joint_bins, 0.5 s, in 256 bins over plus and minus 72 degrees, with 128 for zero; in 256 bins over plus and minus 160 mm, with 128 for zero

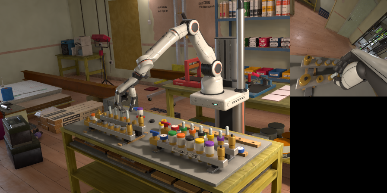R joints 7 27 92 -42 37 43, 753 -126 171, 0 0 -100, 82 -58 0, 19, tips 21 46 177, 33 87 178, 9 87 178, -14 56 91, -31 55 83. Torso joints 535. Base. Camera 1916 1269 742, -66 -70 -27, -71 70 -8

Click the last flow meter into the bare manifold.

117 111 144 128 128 128 37 128 128 128 128 128 128 128 129 128 128 129 130 128 128 129 128 128 128 128
